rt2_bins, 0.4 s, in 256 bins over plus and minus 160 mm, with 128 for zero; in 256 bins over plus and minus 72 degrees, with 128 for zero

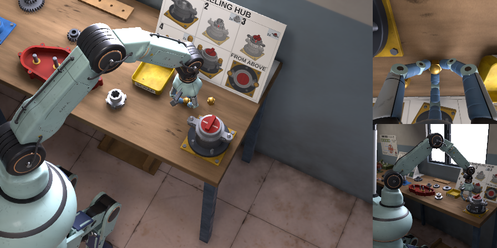R 474 -229 20, -1 1 -100, 43 90 0, 20, tips 0 -18 146, 16 9 147, -15 9 146. Base. Camera -426 -791 1834, 40 25 -88, 54 -84 1

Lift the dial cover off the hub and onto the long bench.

0 126 126 165 124 119 122 102 128 102 128 150 141 128 105 141 128 128 128 128
